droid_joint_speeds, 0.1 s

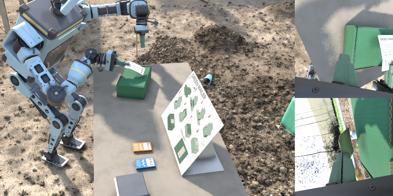R joints 81 21 -63 122 -12 -74 149, 580 -12 944, 95 27 -16, -15 -5 -99, 0. L joints 124 42 -74 93 95 -86 58, 588 177 977, 19 -32 -93, 7 -94 34, 0. Torso joints 327. Base. Camera 1399 -1551 1948, -33 74 -58, 91 42 1

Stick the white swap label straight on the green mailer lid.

[-0.20, 0.07, -0.02, -0.04, -0.22, 0.10, 0.08, 1.00, 0.17, -0.67, -0.27, -0.42, -0.44, -0.20, 0.42, 0.67, 0.000, -0.002, 0.003, 0.00]
